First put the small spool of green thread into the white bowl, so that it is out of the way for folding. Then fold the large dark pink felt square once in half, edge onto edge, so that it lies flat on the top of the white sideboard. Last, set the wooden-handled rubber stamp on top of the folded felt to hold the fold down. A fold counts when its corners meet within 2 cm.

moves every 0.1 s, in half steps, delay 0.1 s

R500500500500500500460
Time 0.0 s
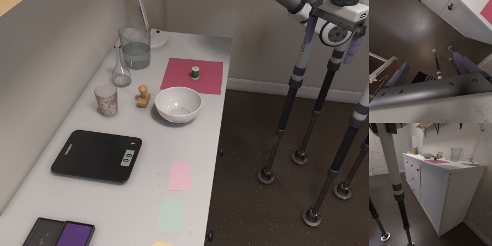C542 R591606439501600500442501581110e548581511

R489506509500502500460
R472516526500506500460
R453526546500512500500
R438536561500516500470
R428540570500518500500
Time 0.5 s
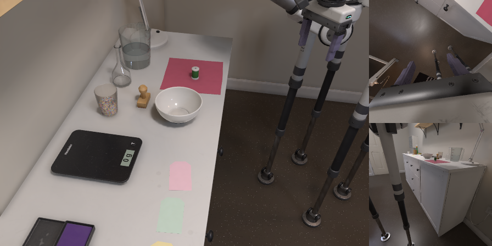C542 R585610446501600499447501585073e546585518

R423542572500518500500e504534610
R422542575502518499500e520518616
R422544575503518501500e535506616
R424544574501518502500e537512606
R423544572500520500500e537520595
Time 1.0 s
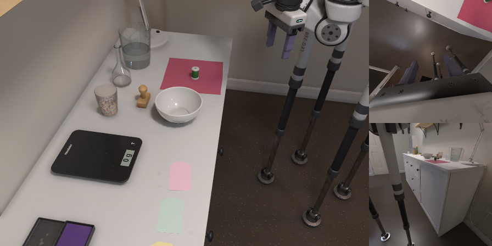C542 R565621464501600500461501592064e548593545

R423542572500520500500e545512589
R423542572500518500500e544516579
R424542574501518502500e540522570
R423542572501518502500e544510563
R424544574501520502500e544506555
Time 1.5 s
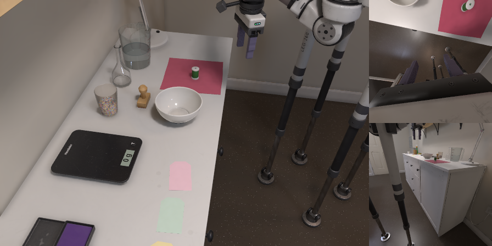C542 R546632482501600499477501597064e558598567

R424542574501520502500e537516547
R423544572500518500500
R423544572500518500500
R423544572501518502500
R425546571501520502500
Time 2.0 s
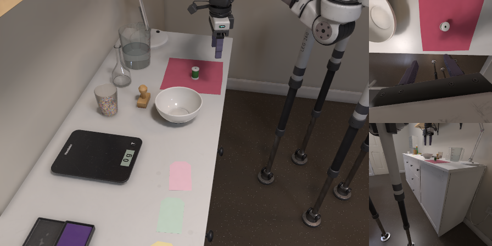C542 R526643501501600499493501600064e566603578

R432556564501520502500
R443570554501520502500
R462570537501518502500
R480556518501514502500
R494536505
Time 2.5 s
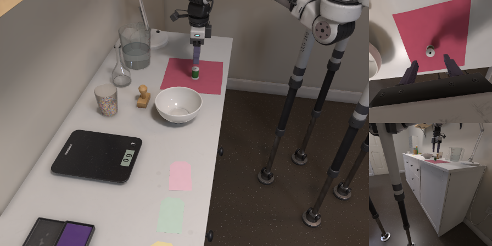C542 R512659514500600499510501599064e569612583

R498518501500502500500
R500508500
hold
hold
R500502500
R503516497
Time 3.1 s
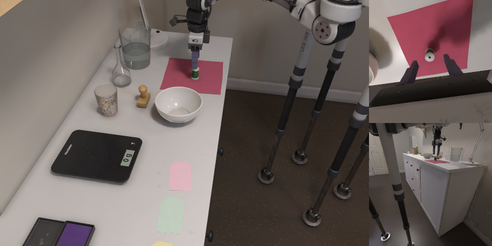C542 R512663515500600500512500599064e569615584

R504534494
R504548494
R501552497
R502546499
R500534500
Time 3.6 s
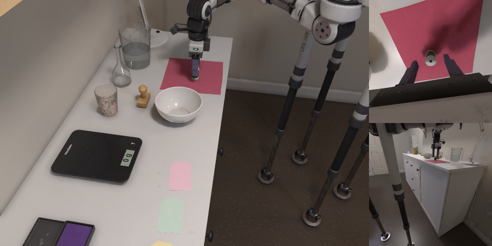C542 R512671514500600500512500599064e568619584

R500518500
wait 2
R500500500
hold
R500500500500500500460
R500500500500500500460
R500500500500500500460
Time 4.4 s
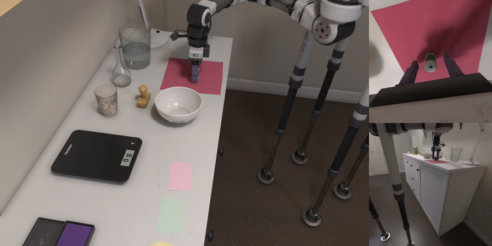C542 R512676514500600500512500599064e568621584

hold
R500500500500500500460
R500500500500500500464
hold
hold
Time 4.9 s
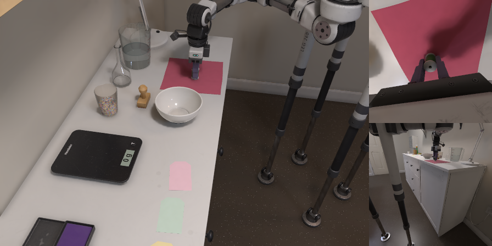C542 R512676514500600500512500599026e568621584

R499488498
R498466495
R495442478
R488426453
R482424431
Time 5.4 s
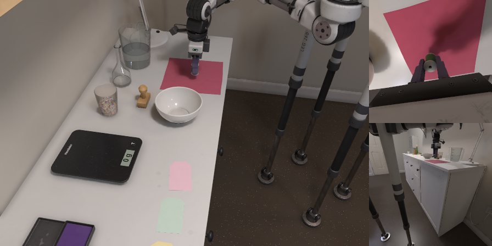C542 R511668511500600500512500599026e567618583

R477432416
R477448405
R475466397
R474484393501500502500
R471496392
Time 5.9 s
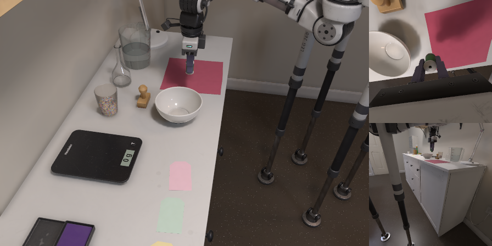C542 R506654488500600500512500599026e554609566

R473502392
R472504394
R477504410
R484502435
R492500462
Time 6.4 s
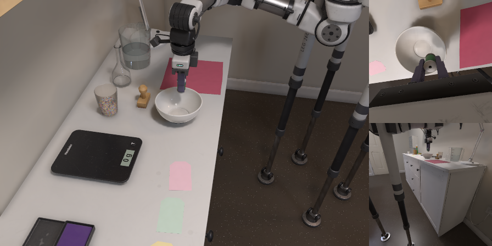C542 R499655463500600501512499599026e542608543

R495500480
R497500493
hold
R500500500
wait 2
R500518500
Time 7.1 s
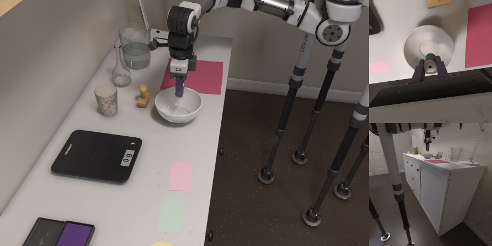C542 R498655459500600500512500599026e541608537

R500540500
R501562497
R501570497
R501562497
R500548500
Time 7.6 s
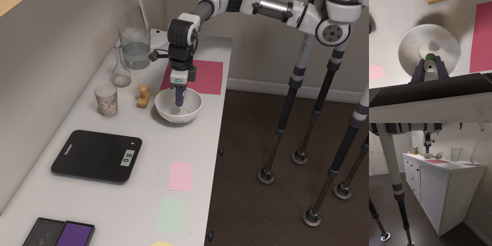C542 R499665458500600500512500599026e540613538

R500536500
R500528500
R500516500
hold
hold
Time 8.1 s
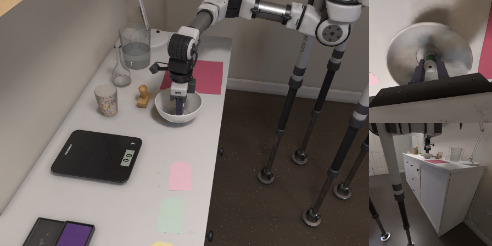C542 R498674458500600500512500599026e539617538

R500502500500500500520
hold
hold
hold
hold
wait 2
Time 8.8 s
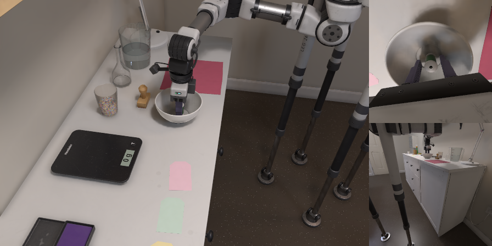C542 R498675458500600500512500599046e540617539

hold
R500486500
R500462500
R501436508
R505414520
R511422548
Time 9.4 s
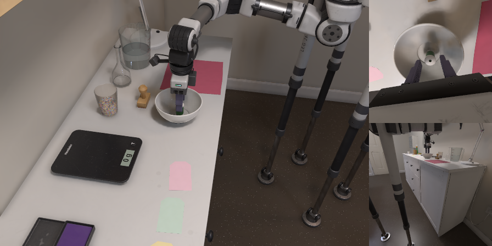C542 R499666459500600500512500599046e540614539

R518450579
R524480601
R528496610
R526512607
R525532599
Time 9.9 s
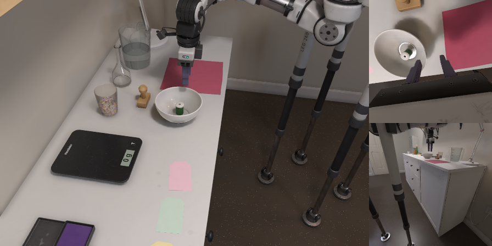C542 R504656481499600500512500599046e548608556

R518558573
R510582542
R504588514
R501572502
R500550500
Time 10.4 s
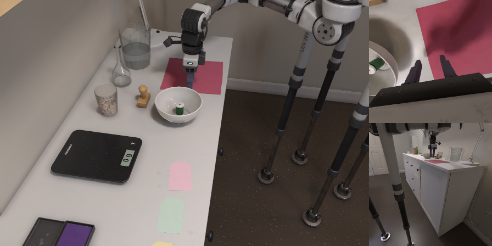C542 R507673494499600500512500599046e555616570

R500536500
R500524500
hold
R500508500499500498500
hold
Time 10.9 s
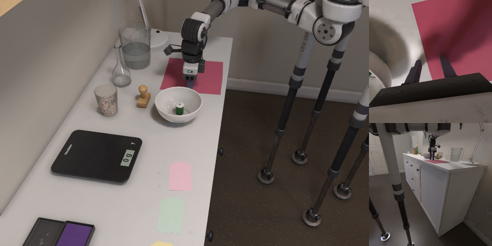C542 R507679494499600500512500599046e555620570

hold
R500506500500500500496
hold
hold
hold
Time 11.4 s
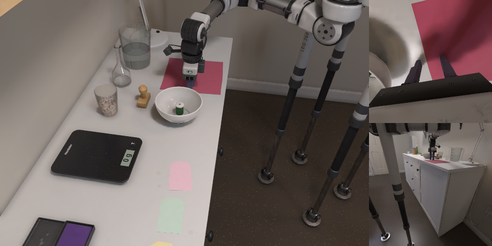C542 R507679494500600501512499599043e555620570

R499506498497500499496
hold
R499506498498500501496
hold
R500508500498500501496
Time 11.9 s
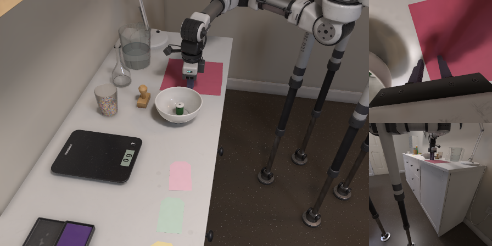C542 R507679494500600501512499599035e555620570

hold
R500508500499500498496
hold
R501508497500500500496
R501508497498500501500
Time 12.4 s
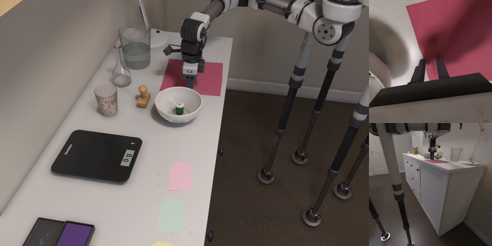C542 R507679494500600501512499599023e555620570

R501508497498500501496
hold
R499508498499500498496
hold
R499508498497500499496
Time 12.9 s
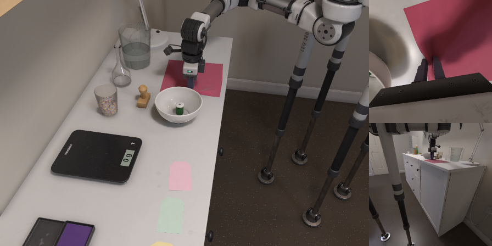C542 R507679494500600501512499599016e555620570

R500508500498500501500
R500508500498500501497
hold
R499508498500500500497
hold
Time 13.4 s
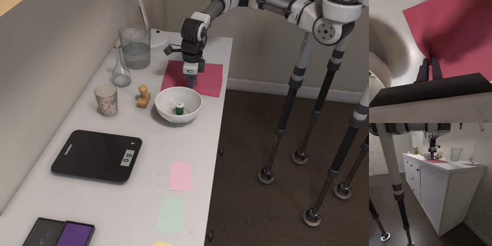C542 R507679494500600500512500599007e555620570

hold
hold
R501486502
R501462508
R503442521500502500500
R504438533
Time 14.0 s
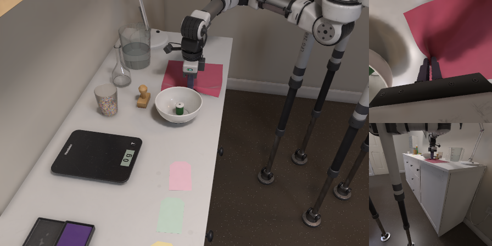C542 R507678494500600500512500599007e556618571

R506448548
R507460560
R508472571
R510484575
R510498576499500498500
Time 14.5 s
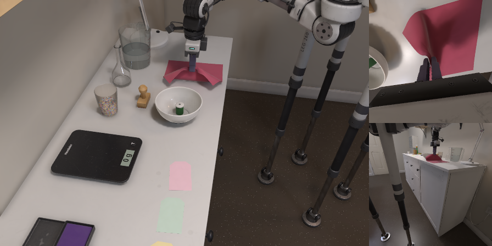C542 R509664507499600500513500599007e564613579

R510508575
R508518571
R509526564
R508534558
R507536550e530530524
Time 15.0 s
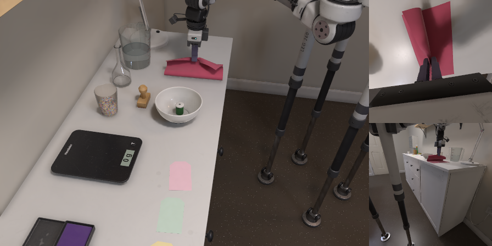C542 R511666526500600499513500599007e575615589

R504536538e520528515
R503534525
R501522513
hold
hold
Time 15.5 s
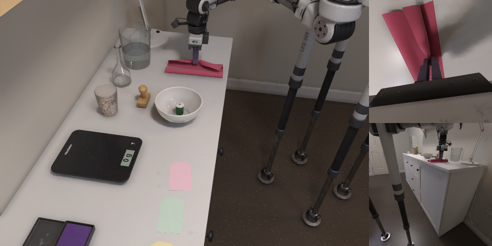C542 R512675534500600500513500599007e581621593

hold
R500500500500500500540
R500500500500500500540
R500500500500500500540
R500500500500500500540
R500500500500500500540
R500500500500500500531
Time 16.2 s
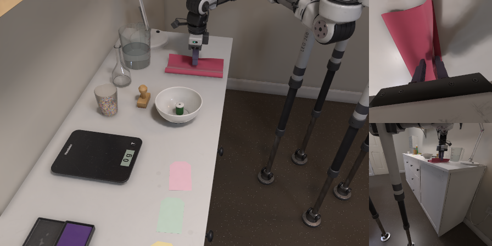C542 R512675534500600500513500599032e581621593

hold
hold
hold
hold
hold
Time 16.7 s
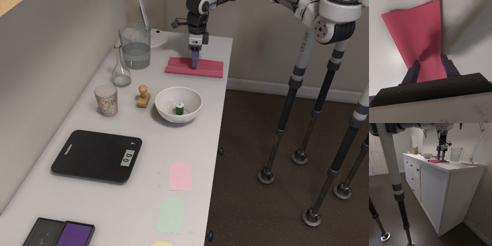C542 R512675534500600500513500599056e581621593

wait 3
R499474498
R496446495
R480424474
R463424451
R446438428
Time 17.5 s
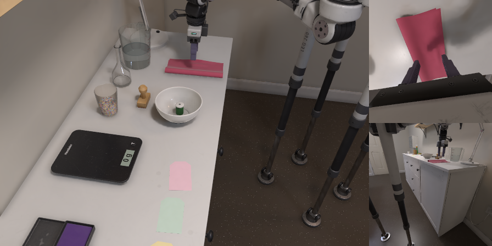C542 R510664531500600500513500599056e579616591

R434454418
R428474409
R427488406501500502500
R427498406
R427500406
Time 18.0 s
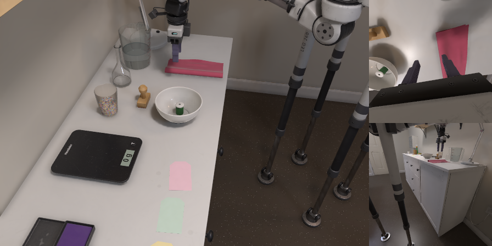C542 R493655509500600500512500599056e559610573

R427502406
R425502407
R426500408
R430500413
R445500431
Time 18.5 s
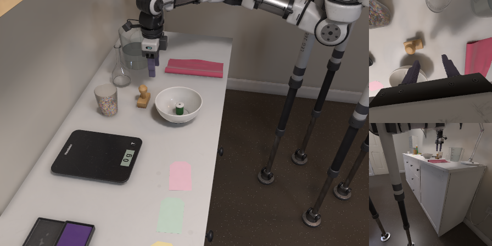C542 R475655486501600500512500599056e543609547

R462502454
R479502477
R489502490
hold
R497500499
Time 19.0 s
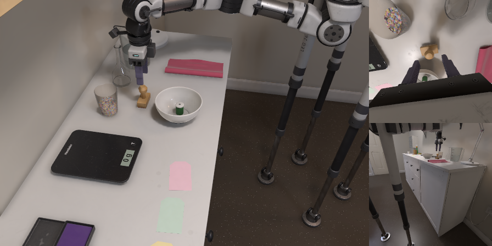C542 R468655477501600500512500599056e539610531

hold
R500500500
hold
R500510500
R501528497
R503548497
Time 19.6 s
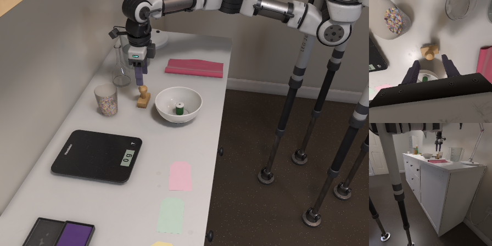C542 R468657477500600500512500599056e539610530

R503558497
R501556497
R502544499
R500528500
R500512500
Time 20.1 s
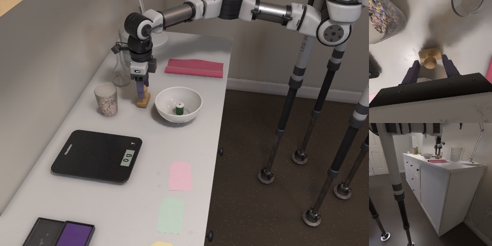C542 R468669476500600500513500599056e538616532

hold
hold
hold
R500500500501500502460
R500500500500500500460
R500500500500500500460
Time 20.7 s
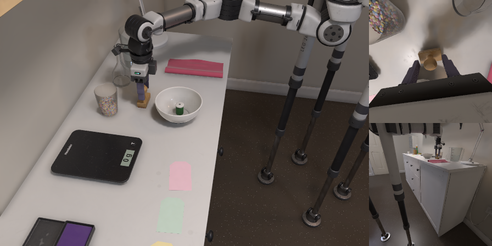C542 R468670476500600500513500599056e538617532

hold
R500500500500500500460
R500500500500500500463
hold
hold
R500490500500504500500
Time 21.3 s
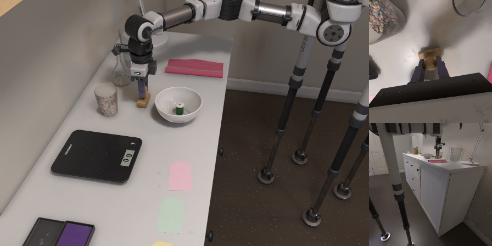C542 R468670476500600500513500599028e538617532

R501474502500514500500
R506458508500524500500
R515452518500532500500
R525458531500536500500
R533470544500538500500
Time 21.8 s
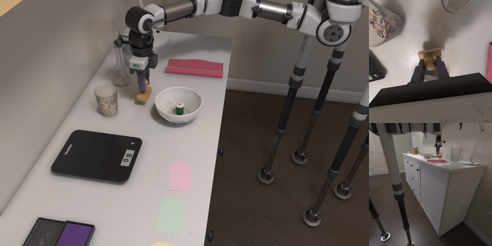C542 R469663477500600500527500596027e539613534

R543484555500540500500
R548494562497540499500
R552498566499540498500
R553500568499538498500
R555502567500538500500
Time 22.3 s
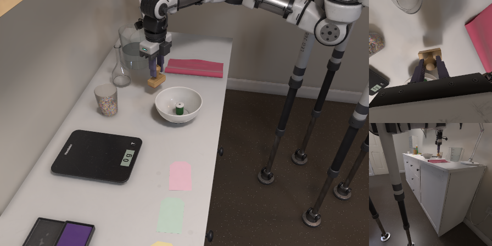C542 R480659491500600500558500581027e546610552

R555502567500540500500
R552500566499540498500
R552500566499540498500
R552502566499538498500
R552504566500538500500
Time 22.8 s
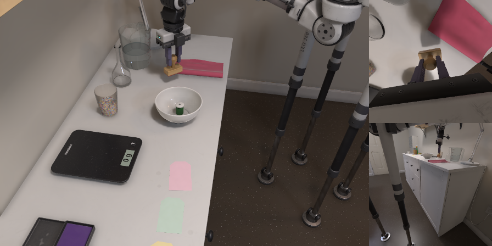C542 R493659508500600500582500557027e558608571

R552508566500538500500
R551514565500540500500
R548522562499540498500
R546532558499538498500
R538538551502530499500
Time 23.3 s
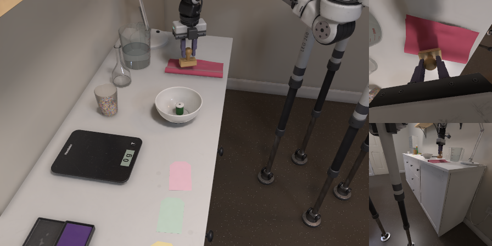C542 R506661525499600500597501526027e573608585

R526540534500522500500
R515530518500512500500
R505516506
R501504502
hold
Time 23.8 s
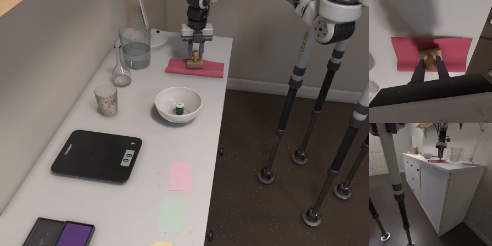C542 R512669532499600500600501509027e581611591

hold
hold
hold
hold
hold
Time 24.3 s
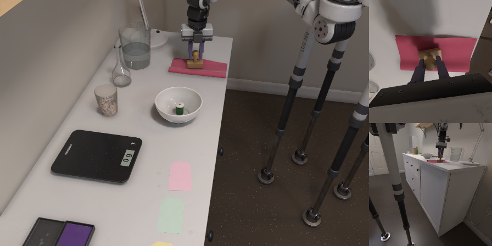C542 R512669533499600500600501508027e580611591

hold
hold
hold
hold
hold
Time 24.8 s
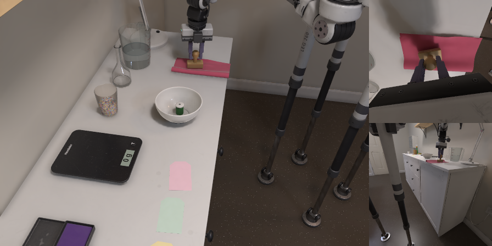C542 R512669533499600500600501508027e580611591

hold
hold
hold
hold
hold
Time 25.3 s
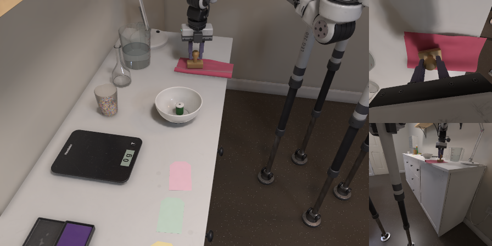C542 R512669533499600500600501509027e580611591

hold
hold
hold
hold
hold
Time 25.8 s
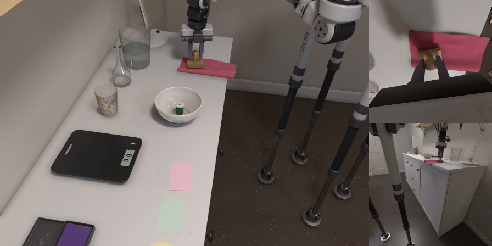C542 R512669532499600500600501509027e580611591

hold
hold
hold
hold
hold
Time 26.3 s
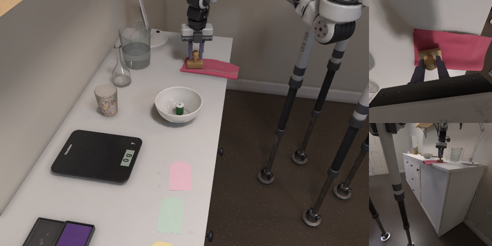C542 R512669533499600500600501509027e580611591

hold
hold
hold
hold
hold
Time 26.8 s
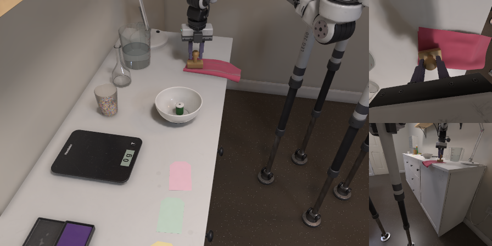C542 R512669533499600500600501508027e580611591

hold
hold
hold
hold
hold
